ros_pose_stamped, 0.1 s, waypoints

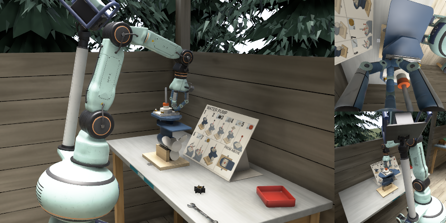R 379 52 1001, -8 8 -99, -92 37 11, 0, tips 0 -6 144, 6 4 145, -9 5 144. Base. Camera -430 -1376 1313, 46 87 -20, 88 -47 0
pose: {position: {x: 0.3794, y: 0.0524, z: 1.0008}, orientation: {x: 0.560, y: -0.826, z: -0.057, w: 0.011}}
gripper: {position: 0.0000}
thumb: {thumb_x: 0.0000, thumb_y: -0.0060, thumb_z: 0.1436}
index: {index_x: 0.0064, index_y: 0.0042, index_z: 0.1451}
middle: {middle_x: -0.0088, middle_y: 0.0054, middle_z: 0.1438}
base: {forward: 0.0000, left: 0.0000, turn_left: 0.000}

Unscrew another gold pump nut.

pose: {position: {x: 0.3803, y: 0.0541, z: 0.9988}, orientation: {x: 0.550, y: -0.833, z: -0.061, w: 0.013}}
thumb: {thumb_x: 0.0000, thumb_y: -0.0050, thumb_z: 0.1426}
index: {index_x: -0.0005, index_y: 0.0002, index_z: 0.1401}
middle: {middle_x: -0.0048, middle_y: 0.0024, middle_z: 0.1408}
base: {forward: -0.0002, left: 0.0001, turn_left: 0.000}
